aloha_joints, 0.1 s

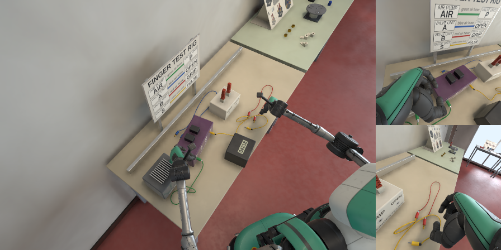R joints 70 14 -50 78 14 -101 99, 665 -106 169, 28 19 -94, 53 -84 -1, 11, tips 18 28 106, 17 66 108, 7 43 74, -10 40 66, -21 39 60. L joints 84 86 -68 101 -86 53 -125, 552 372 250, 18 -61 -77, -90 -43 13, 12, tips 17 -28 106, 17 -66 108, 7 -44 74, -10 -40 66, -21 -39 60. Torso joints 238. Base. Camera 129 508 1185, 51 -17 -85, -38 -92 -5
[1.462, 1.501, -1.178, 1.760, -1.493, 0.924, -2.184, 0.12, 0.017, -0.028, 0.106, 0.017, -0.066, 0.108, 0.007, -0.044, 0.074, -0.010, -0.040, 0.066, -0.021, -0.039, 0.060, 1.226, 0.251, -0.876, 1.363, 0.240, -1.759, 1.730, 0.12, 0.018, 0.028, 0.106, 0.017, 0.066, 0.108, 0.007, 0.043, 0.074, -0.010, 0.040, 0.066, -0.021, 0.039, 0.060, 0.238, 0.000, 0.000, 0.000]

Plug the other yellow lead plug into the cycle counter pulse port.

[1.462, 1.501, -1.178, 1.761, -1.494, 0.924, -2.183, 0.12, 0.017, -0.028, 0.106, 0.017, -0.066, 0.108, 0.007, -0.044, 0.074, -0.010, -0.041, 0.065, -0.021, -0.039, 0.059, 1.162, 0.286, -0.883, 1.425, 0.240, -1.696, 1.716, 0.12, 0.018, 0.028, 0.106, 0.017, 0.066, 0.108, 0.007, 0.043, 0.074, -0.010, 0.040, 0.066, -0.021, 0.039, 0.059, 0.238, 0.000, 0.000, 0.000]
